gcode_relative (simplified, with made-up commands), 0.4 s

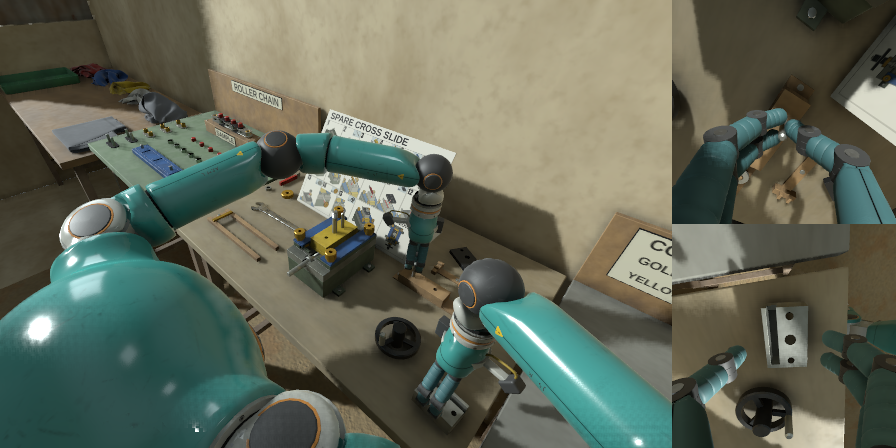R 361 -283 912, 0 0 -100, -99 11 0, 70, tips 0 -45 145, 12 43 147, -12 43 147. L 571 -80 908, 0 0 -100, 87 49 0, 0, tips 0 9 146, 12 -6 147, -12 -10 148. Base. Camera 27 -335 1453, 58 54 -61, 69 -72 2

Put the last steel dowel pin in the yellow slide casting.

T1 G91 G1 X0.0 Y0.0 Z0.0 A0.0 B0.0 C0.0 S70.8
T2 G91 G1 X-18.0 Y29.8 Z65.8 A-0.1 B0.0 C4.9 S0.0
T2 M100 (thumb) 0.0 -1.7 -1.9
T2 M100 (index) 0.0 3.8 -0.9
T2 M100 (middle) 0.0 1.7 -1.5
